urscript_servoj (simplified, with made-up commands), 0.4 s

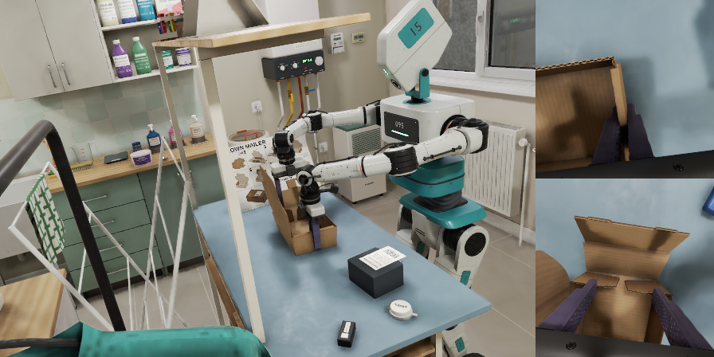R joints 90 27 -86 75 91 -94 -36, 545 -149 99, -2 1 -100, -100 9 2, 86. L joints 93 13 -105 63 99 -79 44, 565 83 26, 0 0 -100, 8 100 0, 9. Torso joints 390. Base. Camera 1037 1250 773, -26 -90 -36, -93 33 -15
right: servoj([1.5771, 0.4655, -1.5054, 1.3109, 1.5797, -1.6420, -0.6354])
right: rq_move(83)
left: servoj([1.6154, 0.2231, -1.8340, 1.0959, 1.7288, -1.3701, 0.7660])
left: rq_move(237)
set_torso([0.390])
set_base([0.000, 0.000, 0.0000])

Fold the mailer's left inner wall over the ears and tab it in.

right: servoj([1.5440, 0.4584, -1.5483, 1.3062, 1.5562, -1.5849, -0.6345])
right: rq_move(115)
left: servoj([1.6078, 0.2170, -1.8345, 1.0808, 1.7303, -1.3678, 0.7573])
set_torso([0.391])
set_base([0.000, 0.000, -0.0002])
